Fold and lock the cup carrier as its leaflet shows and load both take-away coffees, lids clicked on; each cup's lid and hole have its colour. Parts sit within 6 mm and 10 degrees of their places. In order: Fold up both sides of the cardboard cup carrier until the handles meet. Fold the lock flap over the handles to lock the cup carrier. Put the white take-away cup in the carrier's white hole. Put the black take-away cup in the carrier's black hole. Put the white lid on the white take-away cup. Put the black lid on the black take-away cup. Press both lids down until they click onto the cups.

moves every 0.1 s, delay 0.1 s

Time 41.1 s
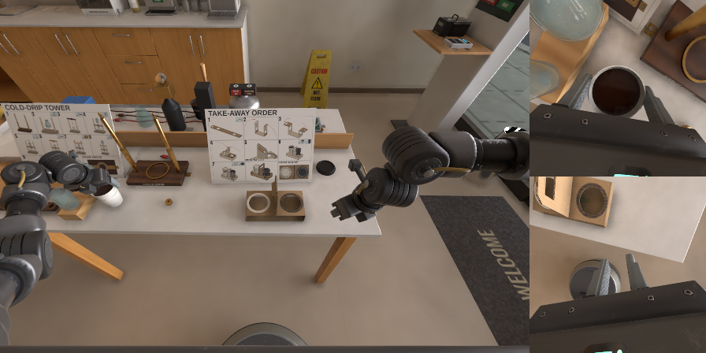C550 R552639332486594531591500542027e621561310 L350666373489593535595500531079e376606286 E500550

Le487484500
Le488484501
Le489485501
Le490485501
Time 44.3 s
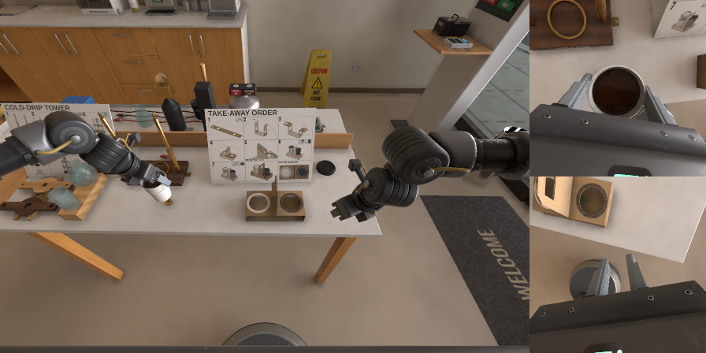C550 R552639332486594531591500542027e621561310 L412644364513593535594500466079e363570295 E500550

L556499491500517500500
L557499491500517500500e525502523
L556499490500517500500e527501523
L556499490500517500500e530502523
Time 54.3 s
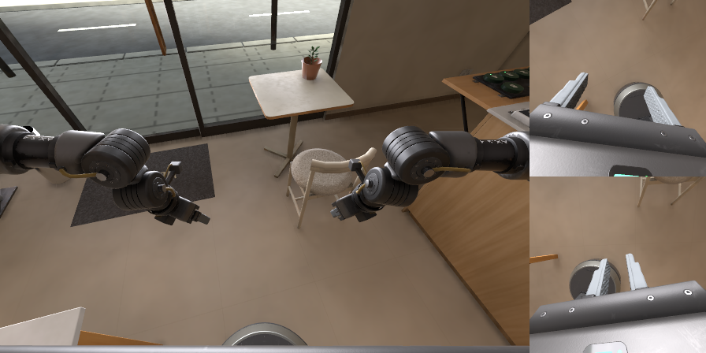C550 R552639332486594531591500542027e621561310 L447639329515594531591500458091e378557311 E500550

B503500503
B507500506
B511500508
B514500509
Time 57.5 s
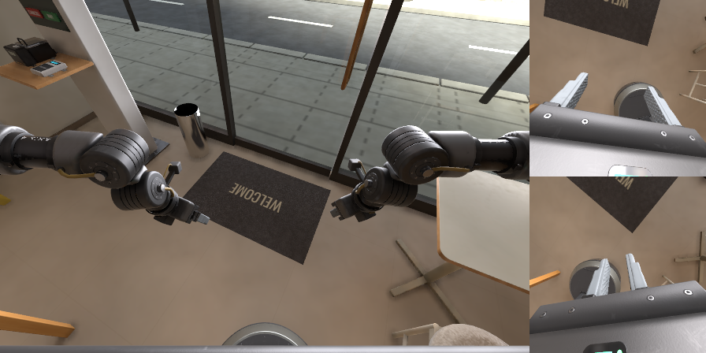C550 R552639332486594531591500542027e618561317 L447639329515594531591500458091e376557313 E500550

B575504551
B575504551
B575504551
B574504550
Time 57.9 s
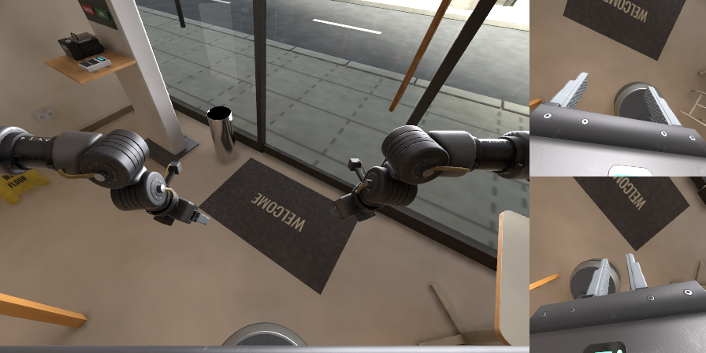C550 R552639332485594531591500542027e618561316 L446639329515594531591500458091e376557312 E500550

B575504551
B575504550
B574504549
L499500500 B574504548
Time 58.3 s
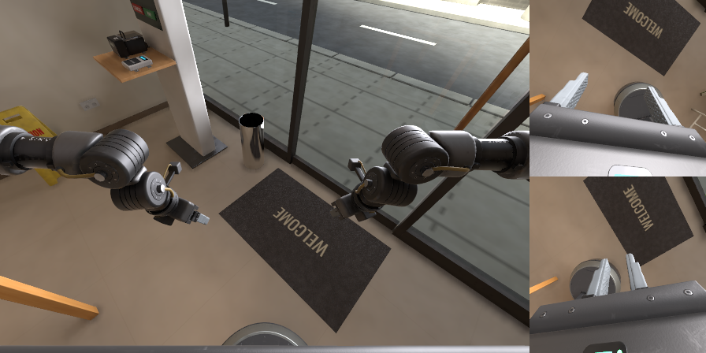C550 R551639332485594531591500542027e618561317 L446639329515594531591500458091e376557312 E500550

B572503547
B572503547
B571503548
B570503547
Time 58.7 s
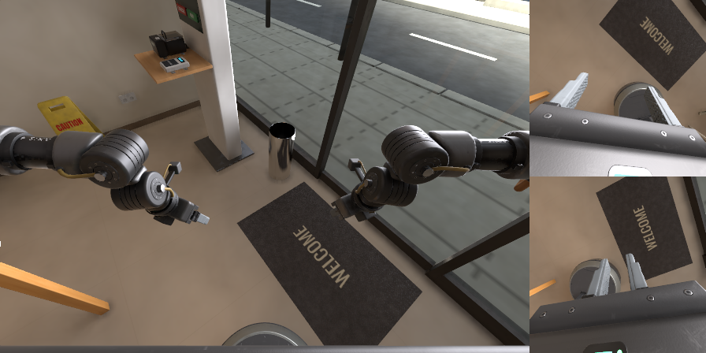C550 R552639332485594531591500542027e618561316 L446639329515594531591500458091e376557313 E500550

B569503546
B566503544
B565503544
B562503541
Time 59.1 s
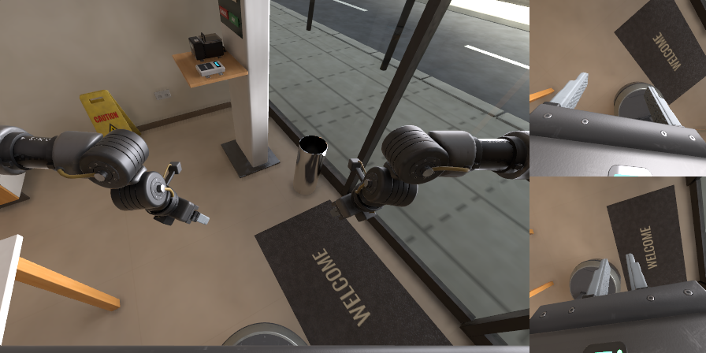C550 R552639332486594531591500542027e619561315 L447639329515594531591500458091e376557312 E500550

B562503541
B560502539
B559502537
B555502536
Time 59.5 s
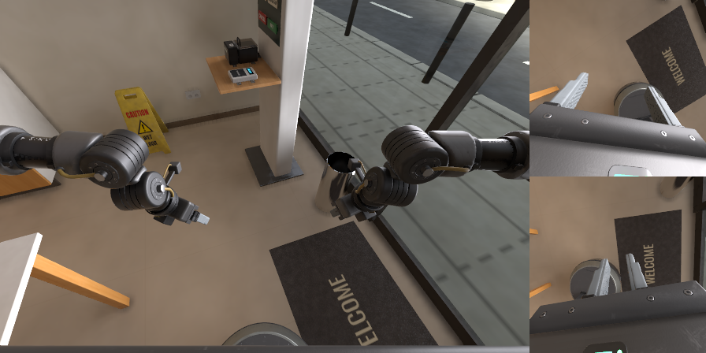C550 R552639332486594531591500542027e619561315 L447639329515594531591500458091e376557312 E500550

B552502535
B551502533
L500499498 B549501531
R500500500 B546501529
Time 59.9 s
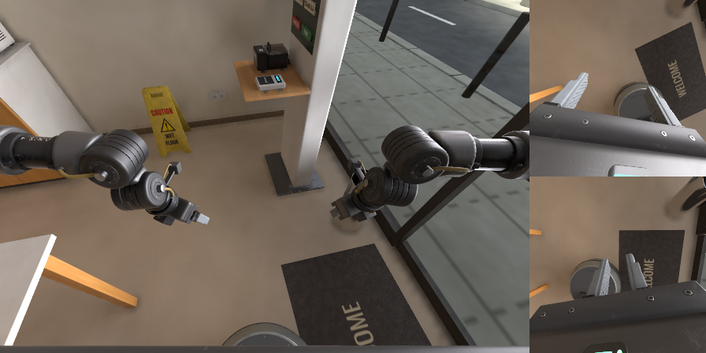C550 R552639332486594531591500542027e621561310 L447639329515594531591500458091e378557311 E500550

B543501528
B541501528
B537501525
B534501522
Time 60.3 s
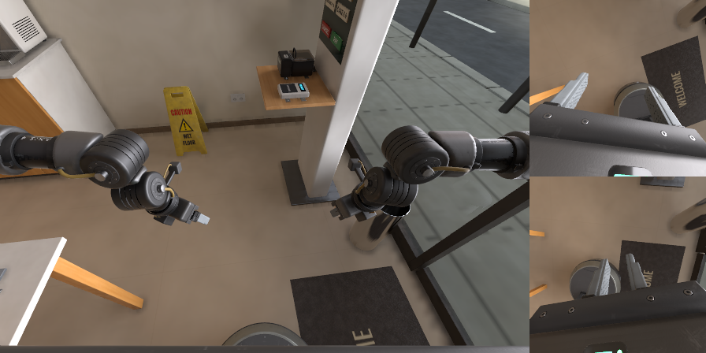C550 R552639332486594531591500542027e619561313 L447639329515594531591500458091e377557311 E500550

B531500519
B528500518
R502500499 B525500517
L501499499 B522500516
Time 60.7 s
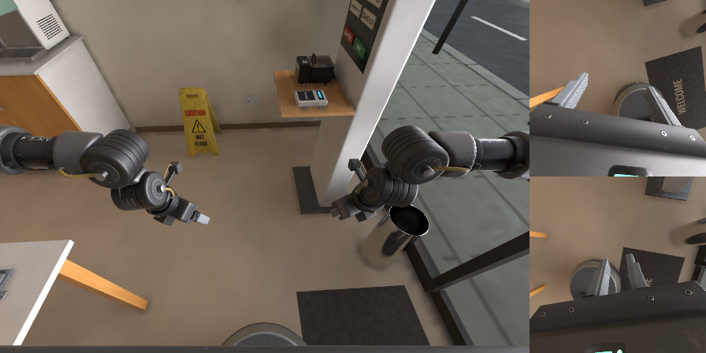C550 R552639332486594531591500542027e621561309 L447639329515594531591500458091e378557311 E500550

B519500513
B515500512
B512500509
B509500508
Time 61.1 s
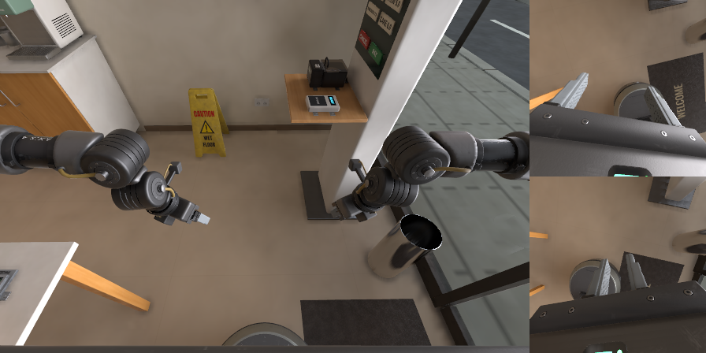C550 R552639332486594531591500542027e621561309 L447639329515594531591500458091e378557311 E500550

B506500506
L500500500
B502500502
B504500503
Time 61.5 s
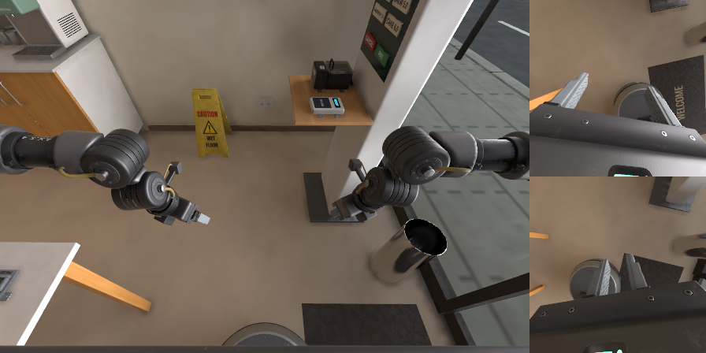C550 R552639332486594531591500542027e621561310 L447639329515594531591500458091e378557311 E500550

B507500505
B511500506
B515500507
B518500508
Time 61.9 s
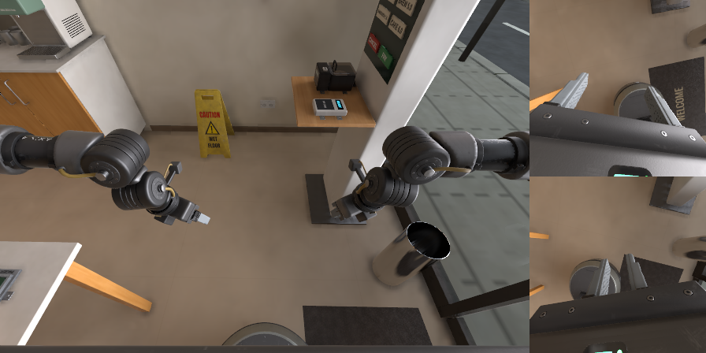C550 R552638332486594531591500542027e621561310 L447639330515594531591500458091e378557312 E500550

B521500510
B524500512
B527500514
B531500515
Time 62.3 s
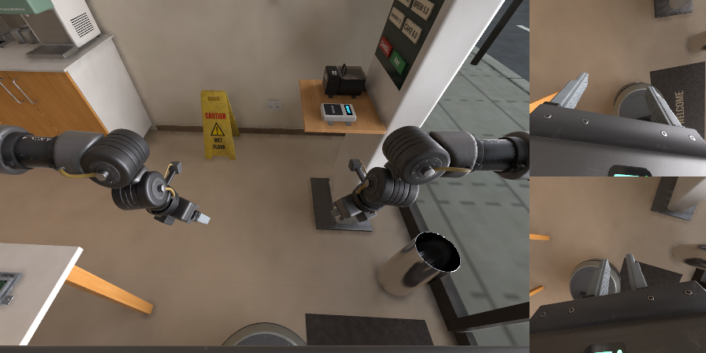C550 R552639332486594531591500542027e620561312 L447639330515594531591500458091e378557313 E500550

B534501517
B536501519
B539501519
R499500500 B542501519
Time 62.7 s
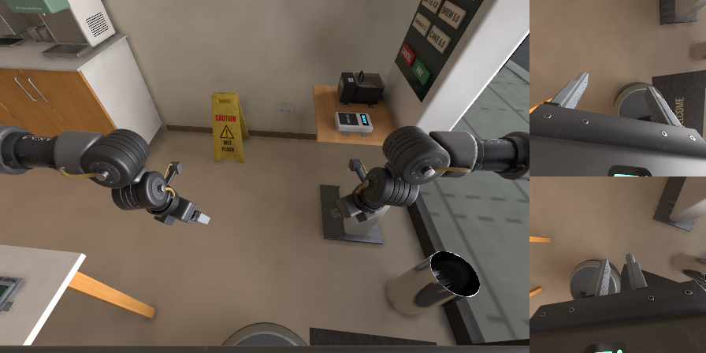C550 R552639332486594531591500542027e620561313 L447639329515594531591500458091e378557313 E500550

L499500500 B545501523
B547501524
R499500501 B550501525
B553501527
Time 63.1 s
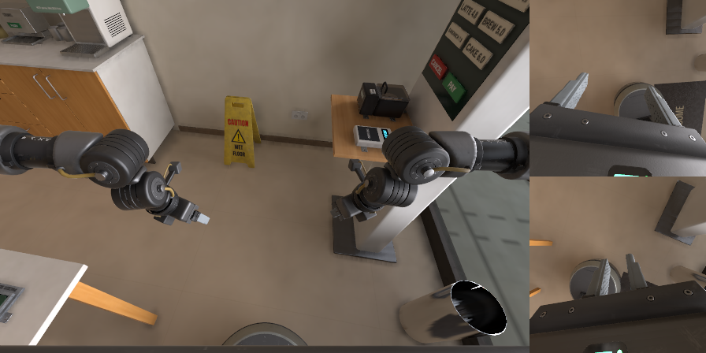C550 R552639332486594531591500542027e621561310 L447639330515594531591500458091e378557311 E500550

B555502529
L500500500 B557502530
B560502530
B561502529
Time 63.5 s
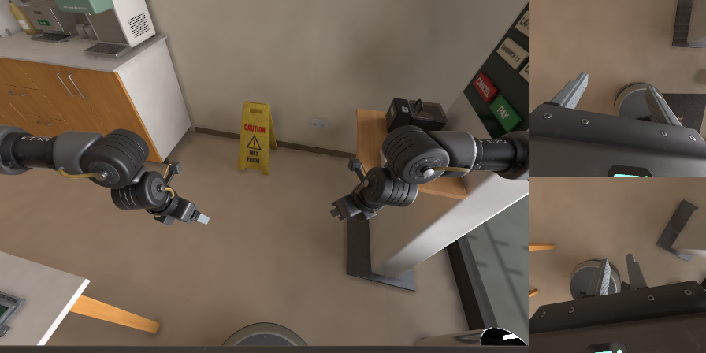C550 R552639332486594531591500542027e619561315 L447639329515594531591500458091e377557313 E500550

B563502532
B565502533
B567502534
B569502535
